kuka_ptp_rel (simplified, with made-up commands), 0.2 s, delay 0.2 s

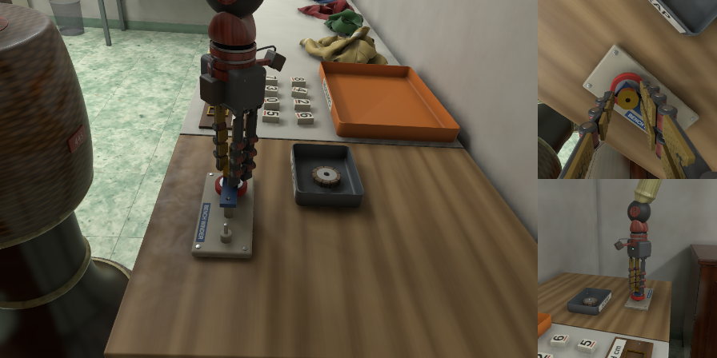R joints 8 17 43 99 0 21 126, 493 -62 832, -1 0 -100, 73 -69 -1, 35. Torso joints 263. Camera 561 -575 1204, 0 79 -61, 100 5 6

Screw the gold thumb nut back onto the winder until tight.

PTP_REL {A1 0.02, A2 -0.09, A3 0.14, A4 0.10, A5 -0.32, A6 -0.40, A7 -23.18}
